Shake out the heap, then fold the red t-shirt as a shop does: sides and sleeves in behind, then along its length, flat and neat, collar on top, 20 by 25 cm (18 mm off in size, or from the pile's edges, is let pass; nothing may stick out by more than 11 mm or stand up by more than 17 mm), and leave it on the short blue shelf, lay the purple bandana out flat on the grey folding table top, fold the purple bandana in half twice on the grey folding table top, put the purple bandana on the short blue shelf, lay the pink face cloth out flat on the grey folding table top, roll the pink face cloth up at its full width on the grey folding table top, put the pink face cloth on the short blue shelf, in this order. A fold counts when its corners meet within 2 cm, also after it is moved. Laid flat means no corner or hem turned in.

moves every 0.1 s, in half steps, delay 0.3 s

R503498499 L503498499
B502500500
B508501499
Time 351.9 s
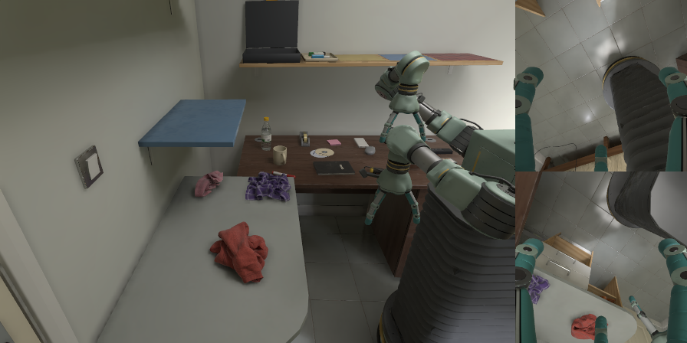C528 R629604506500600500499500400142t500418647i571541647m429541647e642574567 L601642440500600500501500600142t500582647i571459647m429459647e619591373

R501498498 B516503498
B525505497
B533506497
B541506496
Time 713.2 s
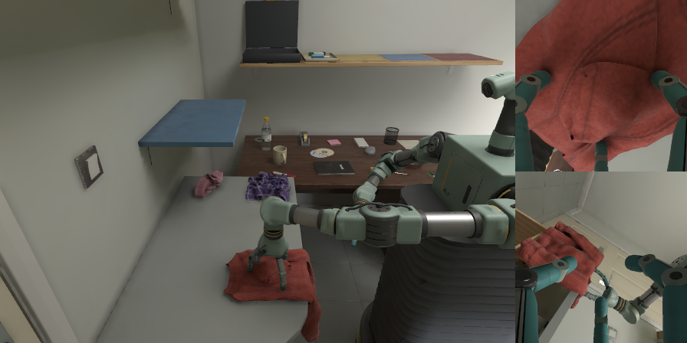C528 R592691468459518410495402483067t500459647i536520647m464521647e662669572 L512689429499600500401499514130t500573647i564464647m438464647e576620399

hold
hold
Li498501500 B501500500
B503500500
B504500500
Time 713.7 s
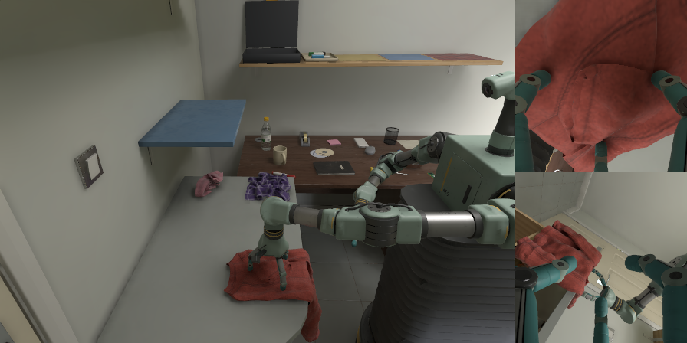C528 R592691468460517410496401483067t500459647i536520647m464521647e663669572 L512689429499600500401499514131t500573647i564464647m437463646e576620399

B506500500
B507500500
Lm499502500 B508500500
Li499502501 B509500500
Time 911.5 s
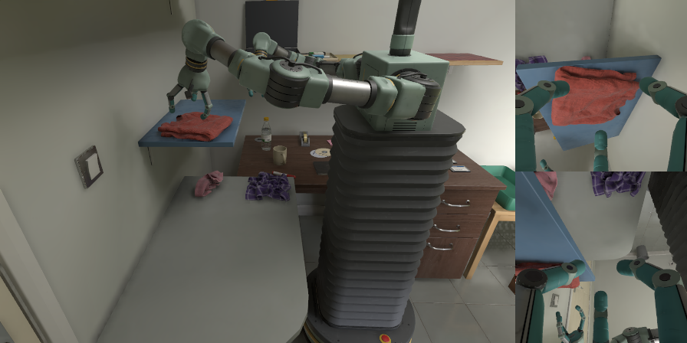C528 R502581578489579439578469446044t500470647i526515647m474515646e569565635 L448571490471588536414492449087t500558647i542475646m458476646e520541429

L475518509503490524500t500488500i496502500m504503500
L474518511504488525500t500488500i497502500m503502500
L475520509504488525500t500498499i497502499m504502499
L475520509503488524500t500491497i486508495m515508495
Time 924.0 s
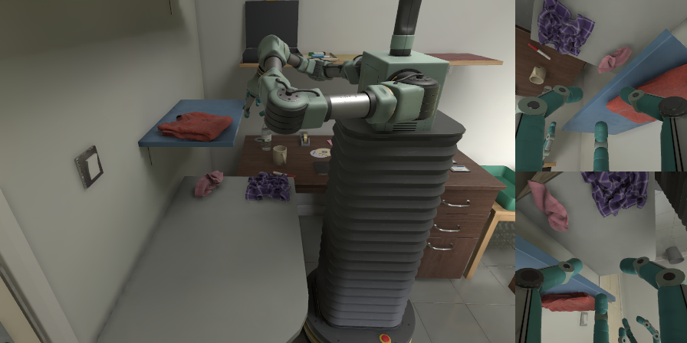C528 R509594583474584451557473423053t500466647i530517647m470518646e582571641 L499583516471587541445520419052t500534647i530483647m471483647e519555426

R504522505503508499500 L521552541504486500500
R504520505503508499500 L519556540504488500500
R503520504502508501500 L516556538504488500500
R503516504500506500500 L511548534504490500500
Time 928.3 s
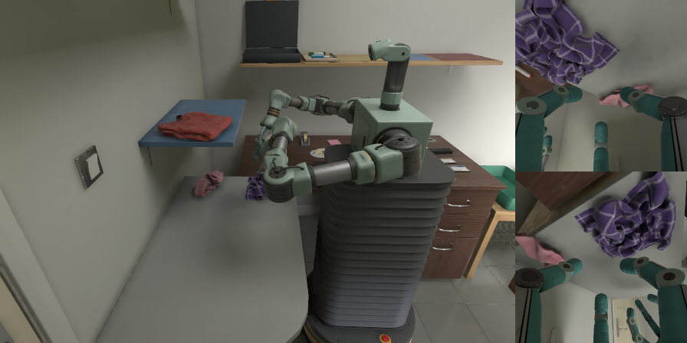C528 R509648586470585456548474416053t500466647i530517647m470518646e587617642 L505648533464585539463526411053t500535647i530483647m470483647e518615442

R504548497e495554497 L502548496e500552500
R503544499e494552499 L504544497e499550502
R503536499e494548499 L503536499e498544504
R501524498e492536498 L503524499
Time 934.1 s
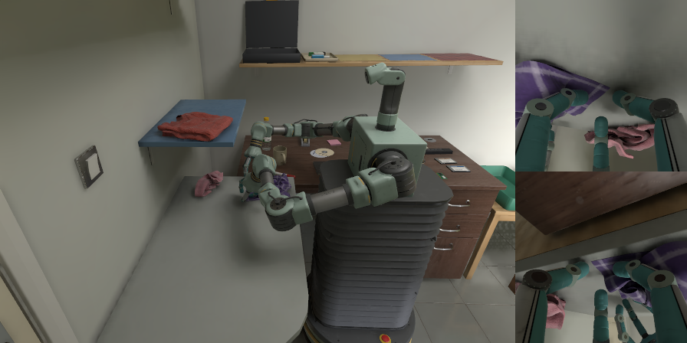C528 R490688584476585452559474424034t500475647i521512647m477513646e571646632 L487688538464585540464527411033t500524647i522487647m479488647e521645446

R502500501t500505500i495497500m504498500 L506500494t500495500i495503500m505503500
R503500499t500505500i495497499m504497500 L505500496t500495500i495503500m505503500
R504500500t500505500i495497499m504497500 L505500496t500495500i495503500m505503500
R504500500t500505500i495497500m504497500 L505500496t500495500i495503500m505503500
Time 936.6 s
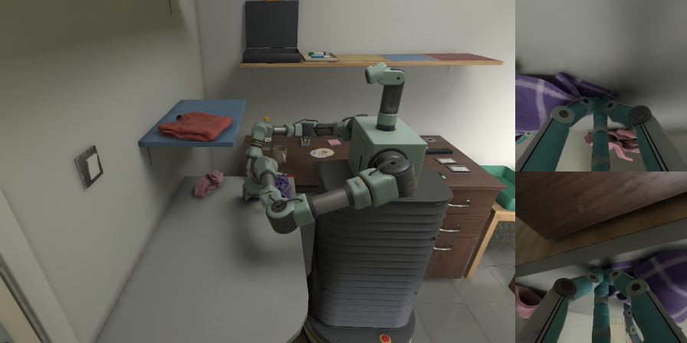C528 R491689585476585452559474424000t500496648i504505649m494504648e572646632 L488689537464585540464527411000t500504647i505496648m495496649e521647444

R504480497 L504480497t500477485i472517476m531519474
R503482499 L503480499t500475483i470519473m533520471
R503482499501498498500 L503482499t500499500i498502499m502502498
R501482498t500500498i499497497m502498498 L501482498t500499500
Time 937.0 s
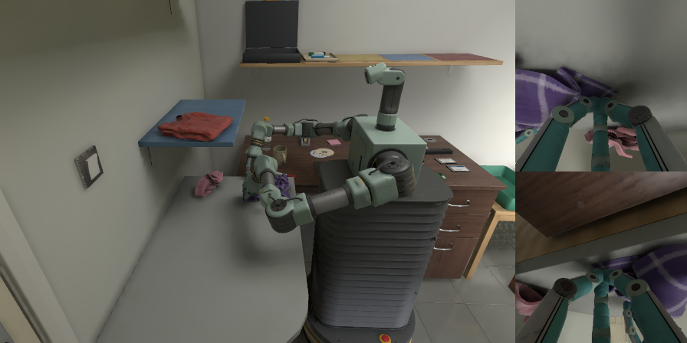C528 R491687585476585452559474424000t500496648i504505649m494504648e572646633 L488687537464585540464527411000t500505647i505496648m495496649e521646444

R501482498 L501482498t500499499
R502484496m503498498 L501484498i497503498
R504488497t500508496i490493494m511494494 L501488498
R503490499t500508496i491493494 Lt500496498i495504497m506504496
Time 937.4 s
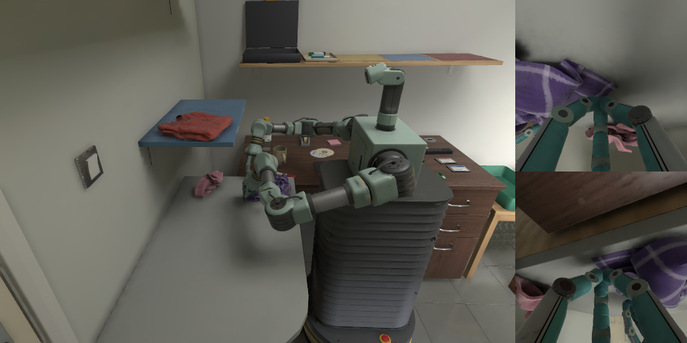C528 R491685585477585452559473424000t500494648i505505649m493504649e572644633 L488685537465585540464527411000t500506648i507495649m493495649e520644444

Rt500505498i494495497m507496497 Lm505503497
Rt500504498i495496497m506497497
Lm505503497
Rt500504498i495497497m505498497
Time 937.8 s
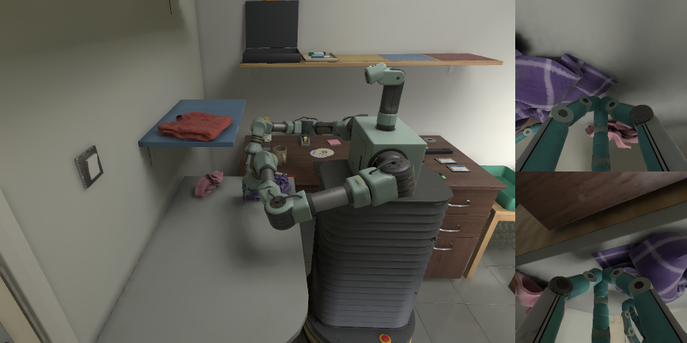C528 R491683585477585452559473424000t500494647i506505648m493504648e571644633 L488683537464585540464527411000t500507648i507496648m493496649e520643444

hold
Rm506498497
Ri495496497m506497497
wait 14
Rm506498497
hold
hold
Lt500496498i495503497
hold
hold
Lt500496498m506504497
hold
hold
hold
Ri495497497
hold
hold
hold
Rt500503498
Lt500497498m505503497
R502496496t500497499i501500498m500501498 Lt500503499i501500498m500500498
R503496495t500485500i513507500m488508500 L501496498t500514500i512493500m488493499
R504496493t500478500i521512499m479513499 L500496500t500523500i520488499m481489499
R505496491t500479500i520511500m480512500 L499494502497500501500t500520499i520489499m481489499
R505496491501500503500t500486499 Lt500513499i513493499
R503496490m495503500 L501496503
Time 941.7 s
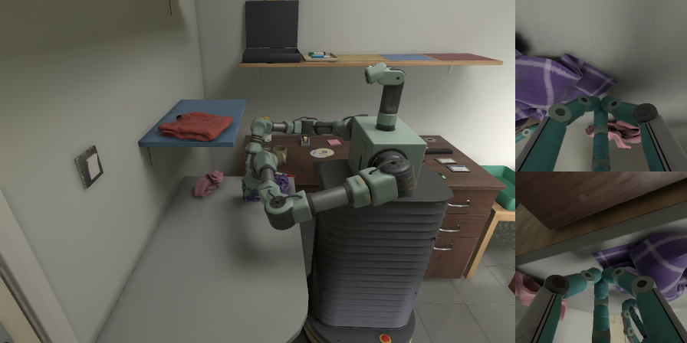C528 R491683585477585452559473424006t500489647i509506647m491506647e571643633 L488683537464585540464527411005t500511647i509494647m491495647e520643444

R505496491t500498500 L501496503i502499500
R505498491 L498496504
R505498491502502501500t500501500i500499499m500499499
R505498491 L499496502499500502500
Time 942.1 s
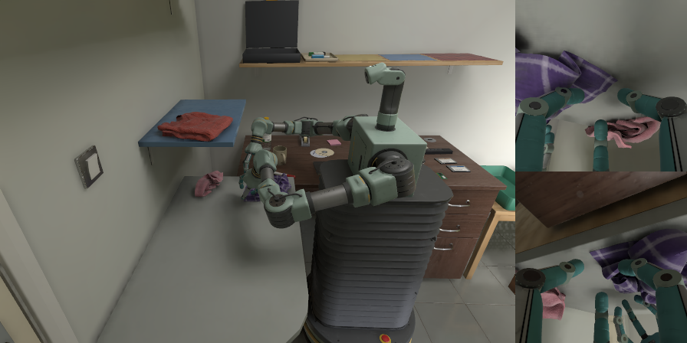C528 R491683584477585453560474424049t500467646i528517647m472517647e572644633 L488683537464585539464525410047t500532647i528484646m473484646e520642446

R504498493501502503500i500499500m500499500 L499498502
R503498495501500503500
R502500496 L500502500
R502502496 L503504499
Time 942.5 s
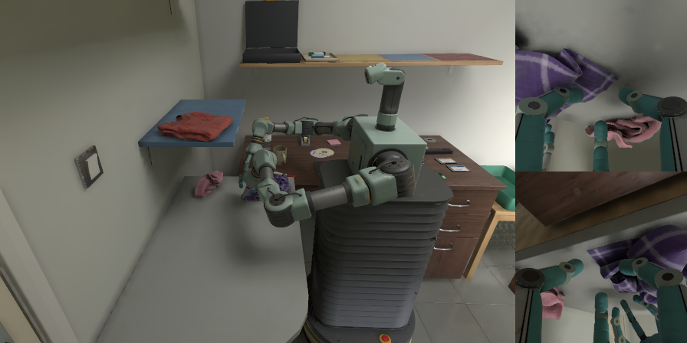C528 R492683583476585453559475423049t500467647i528516646m472516646e572644633 L487683538464585539464525410049t500532647i528483646m472484646e520642446

R502504496 L503506499
R502504496 L503504499
R501504498 L501504498
R503504499 L501504498
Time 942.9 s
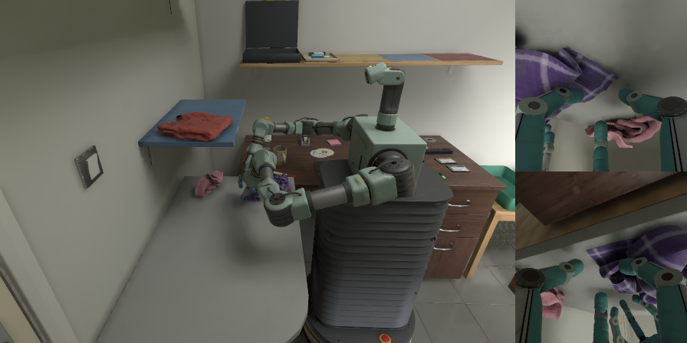C528 R492683582475585453559476423049t500467646i528516647m472516647e572644633 L487683539464585538464525410049t500532647i528483646m472484646e520642447

R503504499 L502504496
R504504497 L504504497
R501504498 L504504497
R501504498 L503506499
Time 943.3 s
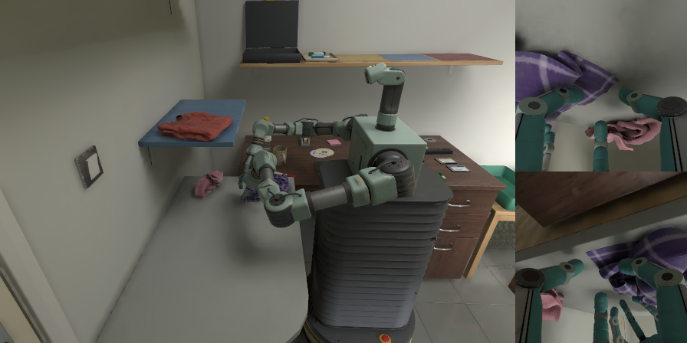C528 R492685582475585453559476423049t500467646i528516647m472516647e572645633 L487684539464585538464525410049t500532647i528483646m472484646e520643447

R501504498
R502504496 L501504498
R502504496 L501502498
L501502498
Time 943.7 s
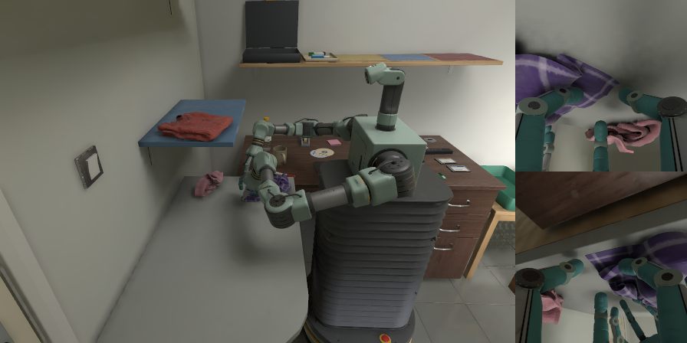C528 R492686582475585453559476423049t500467646i528516647m472516647e572645633 L487686539464585538464525410049t500532647i528483646m472484646e520644447

R503500499
L503500499
hold
hold
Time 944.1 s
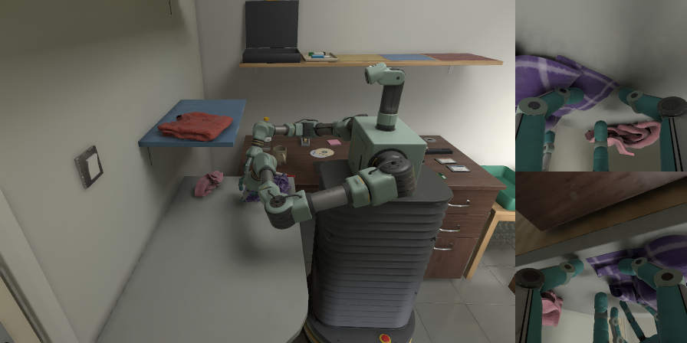C528 R492687582475585453559476423049t500467646i528516647m472516647e573646633 L487687539464585538464525410049t500532647i528483646m472484646e520644447

Li501501500
hold
hold
Li500500501
R501496498
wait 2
L502498496
R502500496 L502500496
R502504496 L502504496i500500499
R502506496 L501506498
R501508498 L501508498
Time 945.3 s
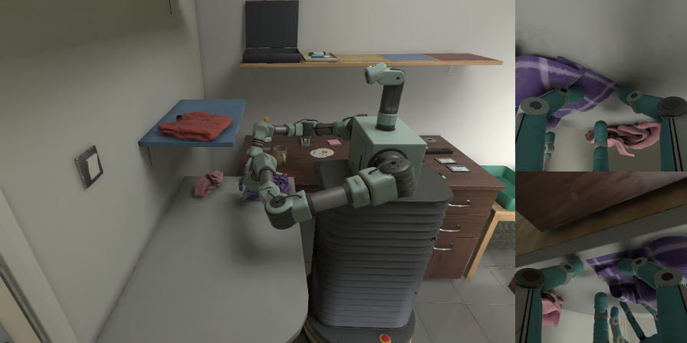C528 R492687582475585453559476423049t500467646i528516647m472516647e573646633 L487687539464585538464525410049t500532647i528484647m472484646e520644447

R501508498
hold
L501508498
Ri502499501
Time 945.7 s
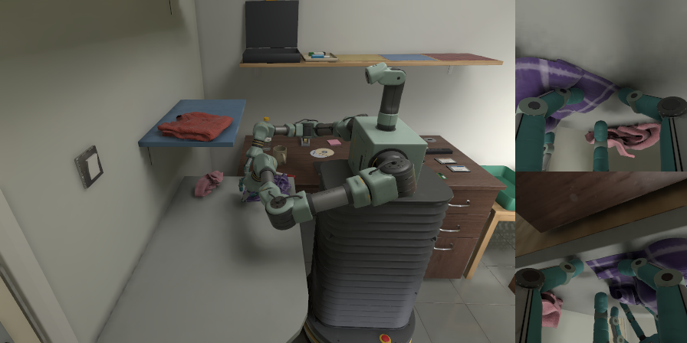C528 R492688582475585453559476423048t500468646i527516646m472516647e573646633 L487687539464585538463525410048t500532646i527484646m472484646e521645447

Rt500499501i503499501 Li502501501
Lt500501501
hold
Ri504499501
hold
Rt500498501 Lt500502501
Ri505498501 Li503502501
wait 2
Rt500504500i499496501m505497500 Lt500496500i498504501m504503500
Rt500505500i497497501 L501508498t500495500i497503500
R503508499t500505500m505497500 L502508496i496503500
R503508499t500505500i497496500m505497500 Lt500495500i496504500m504502500
Rt500505500i496496500m505497500 L505506496t500495500m504502500
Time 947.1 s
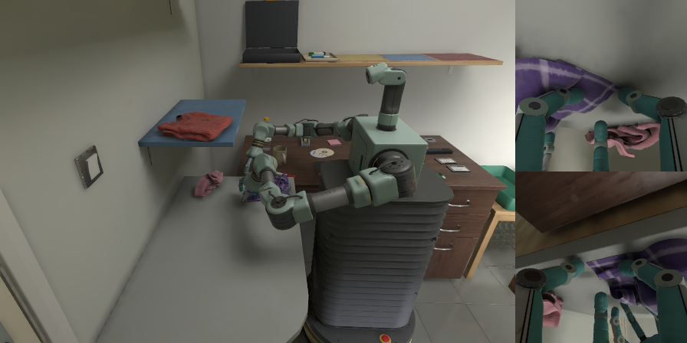C528 R492688582474585454559476423048t500468647i527517646m472516647e573646633 L487687539463585538463524410048t500532647i527483646m472484646e521645447

R505508498t500505500i497495500m505497500 L506508497500500500500i497503500m504502500
R507506499t500505500i497496500m505497500 Lt500495500i497503500m504502500
R507506499t500505500i497496500m505497500 L506508497t500496500i497503500m504502500
R506506501t500505500i497496500m505497499 L506508497t500496500i497503500m504502500
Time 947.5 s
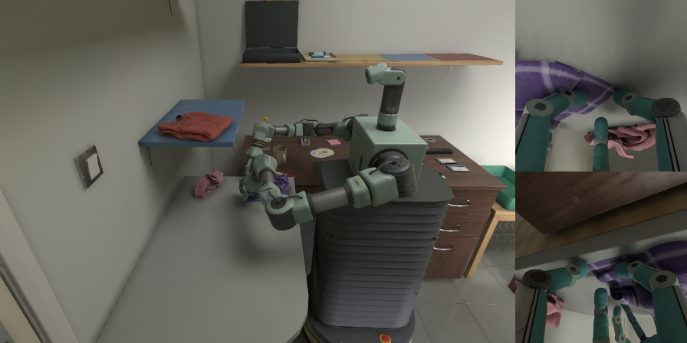C528 R491688583474585454559476423036t500474647i522515647m478512647e573646633 L487688538463585538464524410036t500526646i522486646m477487647e521645447

R504508500t500504500i497496500m505497499 L506508497t500496500i497503500m504503500
R504508500t500504500i497497500m505497500 L506508497t500496500i497503500m504503500
R506506501t500504500i497497500 L506508497t500496500i497503500m504503500
R506508501t500504500i497497500m504498500 L507508495t500497501i497503501m505502500
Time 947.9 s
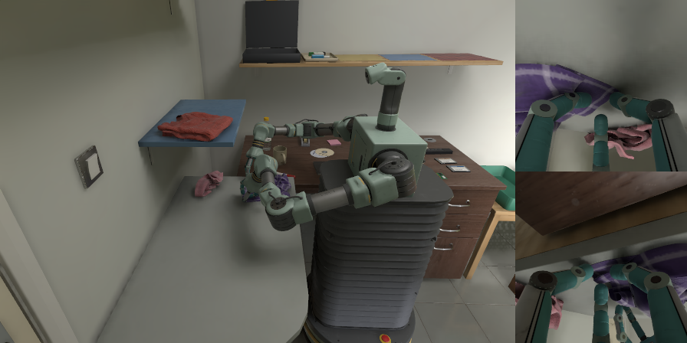C528 R492688583474585454560476423021t500481646i516511646m485509647e573647633 L487688538463585538463524410025t500520646i517489646m482490647e521645446

R506508501t500504501i497497501m505497500 Lt500497501i497503501m505502500
R506506501t500504501i497497501m505497500 L507508495t500496501i497503500m505502500
R506508501t500504501i497497501m505497500 Lt500496500i496504500m505503500
R506508501t500505500i496496500m505497500 L506508497t500495500i496504500m505503500
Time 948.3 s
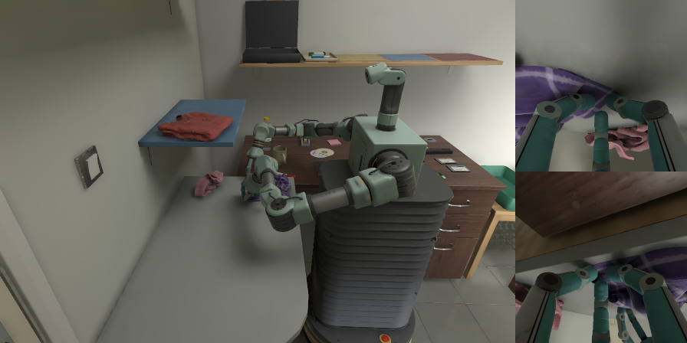C528 R492689584474585454560476423012t500486646i512509646m489506647e574647633 L488689537463585538463524410016t500515646i514490646m486492647e521646446

Rt500505500i496496500m506497500 Lt500496500i496504500m505503500
Rt500506500i495495500 L505508498t500496501i496504500m505503500
Rt500506499i494495499m506496498 Lt500496500i496504499m506504499
Rt500507499i493494498 Lt500495500i495505499m507504498
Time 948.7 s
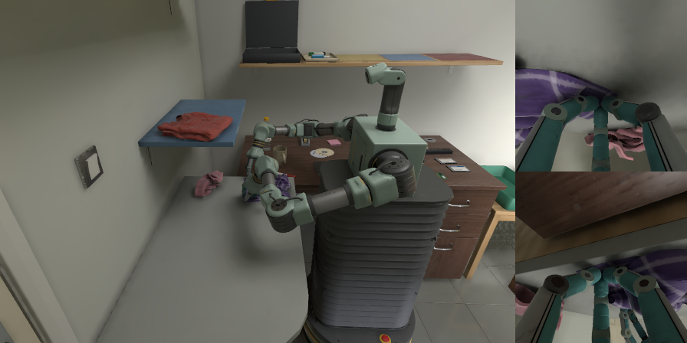C528 R492689584474585454560476423002t500491647i508507647m494504648e574647633 L488689537463585538463524410005t500510646i509493647m492495647e521646445

Rt500513493i485489490m518489488 L504508500t500494500i494505499
Rt500522486i474483479m529483477 Lt500493499
R505508496t500528480i467479469m536479467 L504508502t500491495i490508493m514509492
L504508502t500481489i478515483m526515482
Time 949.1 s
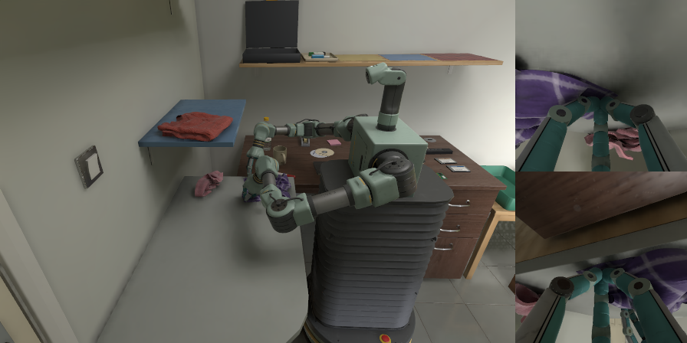C528 R492689585474585454560476423000t500493649i506506649m494504650e574646633 L488689536463585538463524410000t500507648i506494648m494496649e521646445

Lt500474482i469520472m535521470
Rt500526482i469479471 Lt500473481i467521470m536521467
Lm535521468
hold
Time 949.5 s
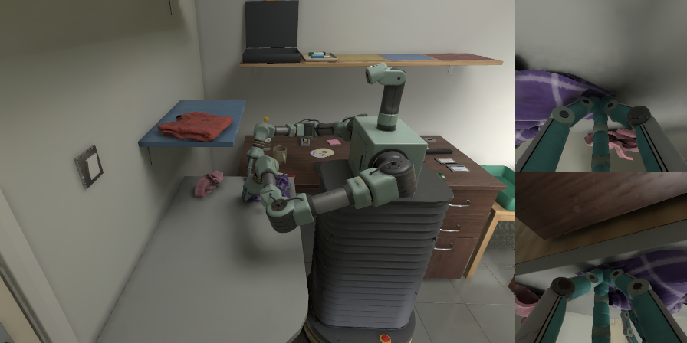C528 R492689585474585454560476423000t500496647i504505648m494503649e574647633 L489689536463585538463524410000t500505648i505495648m494496650e521646445

Li468521471
hold
R505504496
R505502496 L504500500
R505498496 L504498500
R505492496 L504492502
R505488496 L504488500
R504482497 L504482500
R503480499 L503480499t500479487i474517479m529517477
R501480498 L501480498t500485492i482513487m521513485
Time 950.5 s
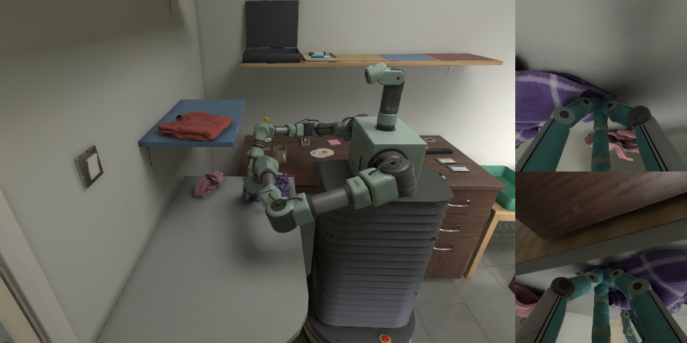C528 R492689585475585454559476423000t500496647i504505648m494503649e574646633 L488689536463585538463524410000t500504647i504495648m494496649e521646445

R501482498 L501482498t500485491i481513486m522514484
R501482498498500499500 L501482498t500482489i478515483m525515481
R502484496 L501484498t500479487i475516480m528517478
R503486499 L501486498t500477485i472518477m531518475
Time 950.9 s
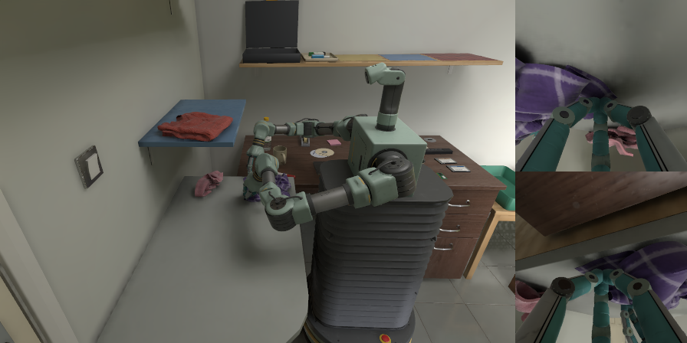C528 R493687585475585454559476423000t500496647i504505648m494503649e574645634 L489687537464585538463524410000t500504647i505495648m494496649e521644445

Lt500475483i470519473m533519471
R503494499 Lt500499499i499503498m502502497
hold
Rt500500499i500497498m502499497 Lt500500498i499502498m502501497
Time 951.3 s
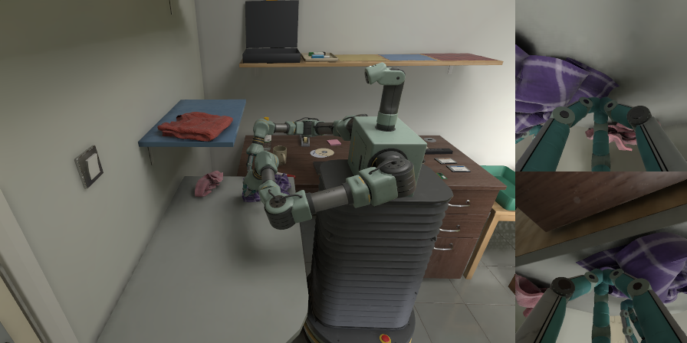C528 R493684584475585453559475424000t500496647i504505648m494503649e574644634 L489684537463585538464524410000t500505648i505495648m494496649e520643445

Rt500499499 Lt500497498i496503498m505503497
Ri500497498m502500497 Lt500496497i494504496m507504496
Rt500504497i496495496m506498496 Lt500495497i493505496m508504495
Rt500505497i494495496m507496496 Lm508504496
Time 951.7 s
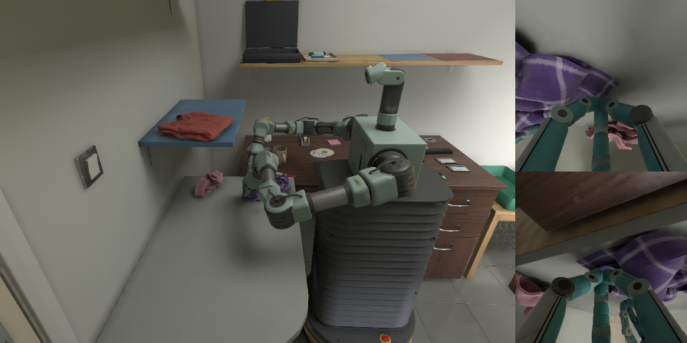C528 R493684585475585453559475424000t500495648i505505648m494504649e574644634 L489684537464585538463524410000t500507648i506495648m493496649e520643445

R501496498t500497499i501499498m500500498 L503496499501498498500t500504500i502500499m499499498
R501492498t500480502i518509501m483510501 L502496501501496498500t500521502i521489501m480488501
R500490500t500465501i526514500m472517500 L500494504501492498500t500542501i536480500m465479500
R499486502500502500500t500472500i529517500m472517500 L497492505499488497500t500535500i531482500m470482500e495484518
R500486504500504500500t500480498i521512499m480512498 L496490507499486497500t500525498i523487498m477487498e493476521
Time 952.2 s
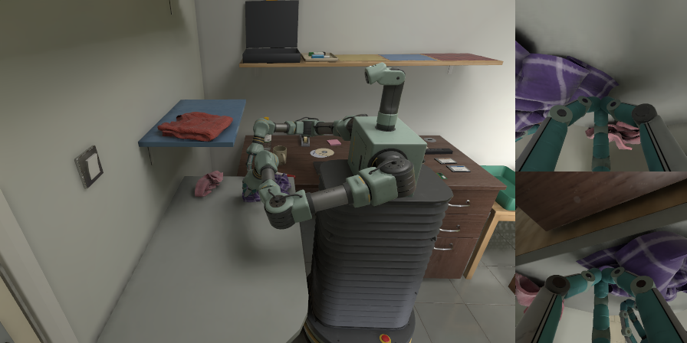C528 R493684585475585453559475424002t500491646i507504647m492504647e574644634 L489684537464585538464525410002t500509647i507495647m492495647e520643445

R500484504497504501500i511507499 L496490507499486497500t500510498e493472521
R500484504497504501500m495502499 L497492510499488497500e495478522
R498484504497504501500t500499500i501501500m499500500 L497492510499488497500e496484523
R498484504500504500500 L495492509499488497500e497490526
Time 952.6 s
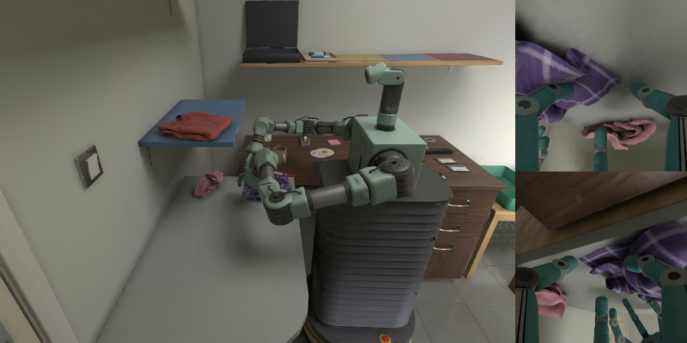C528 R492682585475585453558474423069t500457647i537521647m464522647e574643634 L488683538463586535470525408081t500550647i541476647m459476648e519641447

R498484504500504500500 L496490507499486497500e499494527
R500484504500504500500 L496490507498486499500
R501484503499504502500 L498490508498486499500
R501484503499504502500 L495492509499486497500
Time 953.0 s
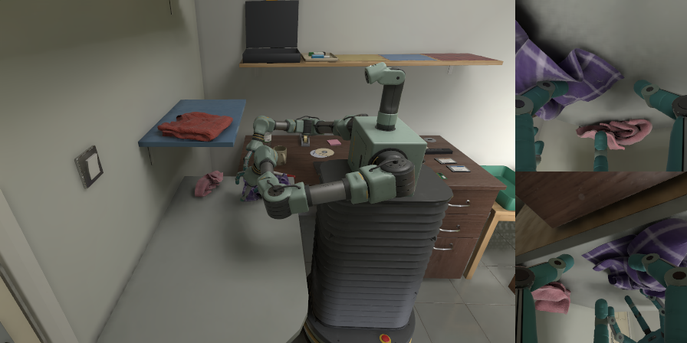C528 R492680586474584452557474422074t500455647i539523647m461523647e574643634 L487682540462587532478525406089t500552647i545474647m455473647e519637451

R501486503497504501500 L497492510499486497500
R500486504 L495490509499486497500
R498486504498504499500 L496490507497486496500
R498484504500504500500 L495490509497488496500
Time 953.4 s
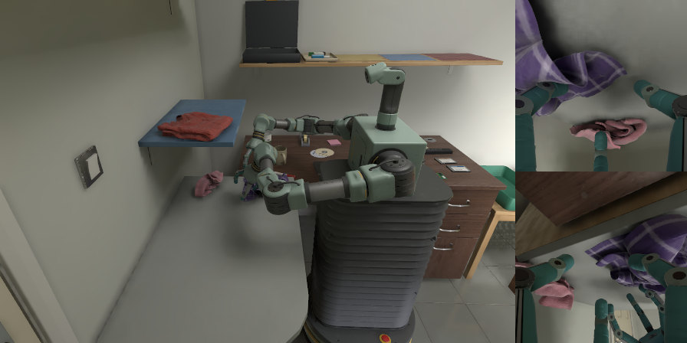C528 R491678587472584453555474421074t500455647i539523647m461523647e574642635 L486681541460587528485524404089t500552647i545474647m455473647e518636455

R498484504499504502500 L498492508499488497500
R500484504499504502500 L497492510499488497500
R501484503499504502500 L498492508499486497500
R501484503498504499500 L495490509499486497500
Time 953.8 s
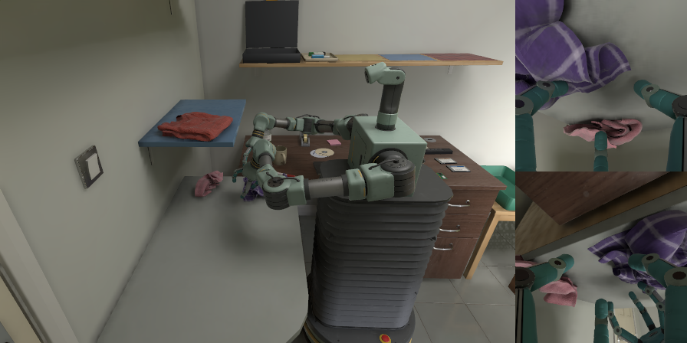C528 R491676588471583452553472420074t500455647i539523647m461523647e574641635 L485680543460589524493523403089t500552647i545474647m455473647e518634459

R499484502498504499500 L495490509499486497500
R498484504497504501500 L495490509499486497500
R499484502499504502500 L496492507499486497500
R501486503 L497492505499488497500
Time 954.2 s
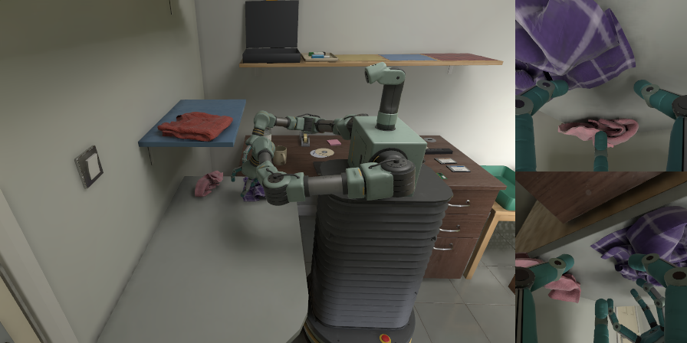C528 R490674589470583452551472419074t500455647i539523647m461523647e575640636 L484679545460589520502523403089t500552647i545474647m455473647e519633463

R501488503500502500500 L499494506498492499500
L499494502498494499500
hold
hold
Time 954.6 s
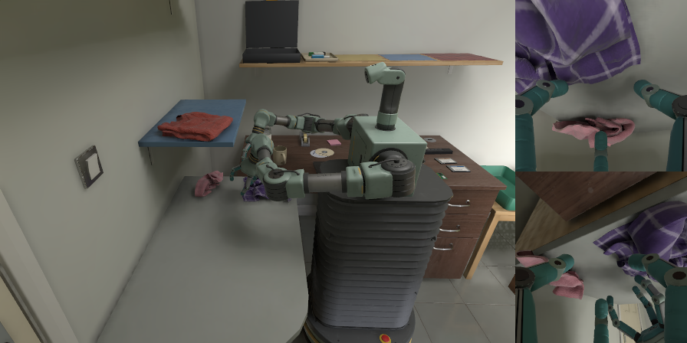C528 R490672590468582452550472418074t500455647i539523647m461523647e575640636 L483678546460590516510522403089t500552647i545474647m455473647e519631467

R502496496
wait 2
L502500496
L503502495500496500500t500494500i493504500m507504500
L504506493500494500500t500497500i497502500m502502500
L502510492501490498500t500494499i493504499m507504499
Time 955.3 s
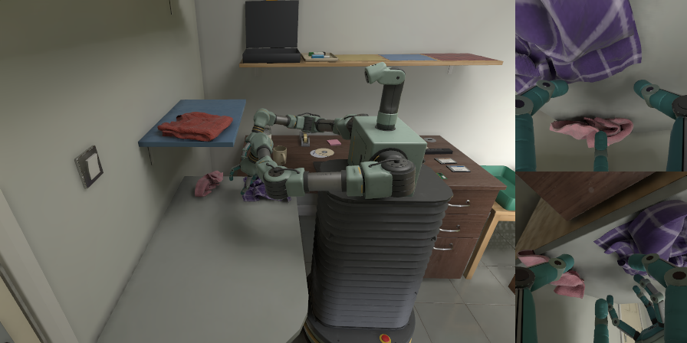C528 R490671590469582452549471418074t500455647i539523647m461523647e575639636 L483678547460591515512521403089t500552647i545474647m455473647e519630468

L502512492501490498500t500501500i501500500m500500499
L502514492499488497500t500501500m499500500
L503514495498488499500
L503516495498490499500
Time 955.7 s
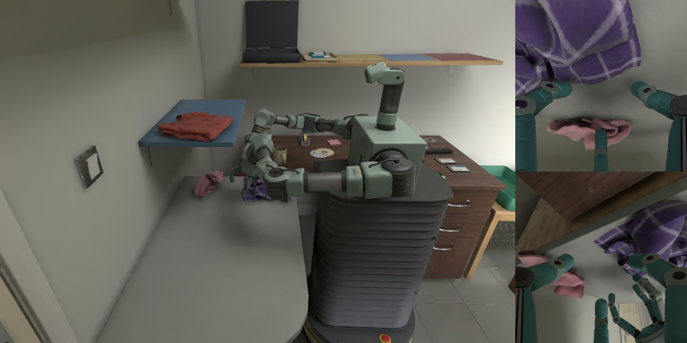C528 R490671590469582452549471418074t500455647i539523647m461523647e575639636 L483679546460591514514521403079t500548646i541476647m459476647e519631468

L502516496500492500500
L502514496
L502514496
L502512496500500500500
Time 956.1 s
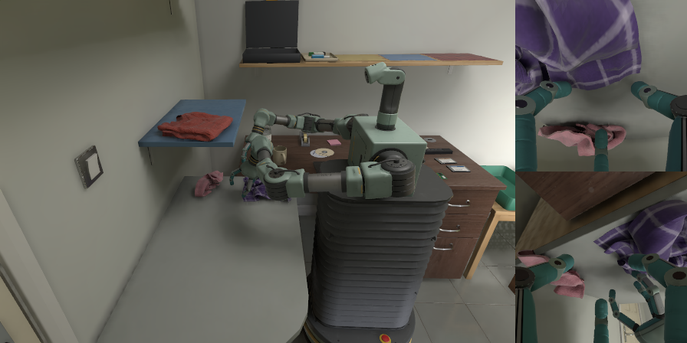C528 R490671590469582452549471418074t500455647i539523647m461523647e575639636 L483682545460591511521520404081t500549646i542476647m458476647e520632470

L501512498
L501508498
L503504499
hold
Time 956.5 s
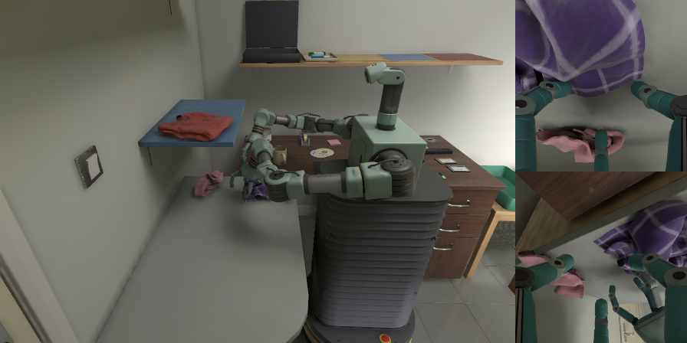C528 R490671590469582452549471418074t500455647i539523647m461523647e575639636 L483685545460591510523521405081t500549646i542476647m458476647e520634470

hold
hold
L502498496
L502500496
